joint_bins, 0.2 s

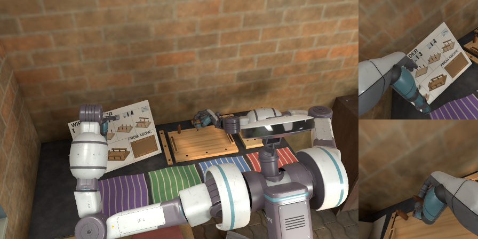R joints 115 36 -93 115 14 -49 148, 783 121 79, 26 83 -49, 95 -30 0, 5, tips 25 39 133, 27 73 135, 9 56 81. L joints 41 75 32 109 77 -93 10, 593 613 247, 0 0 -100, -100 0 0, 119, tips 21 14 152, 30 -130 154, 6 -130 154. Torso joints 289. Base. Camera -582 509 1261, 76 -17 -63, -22 -97 -1

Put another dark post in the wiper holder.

125 127 128 127 125 128 128 0 128 128 128 128 128 128 128 128 128 128 128 128 128 128 128 128 255 128 128 128 128 128 128 128 128 128 128 128 128 128
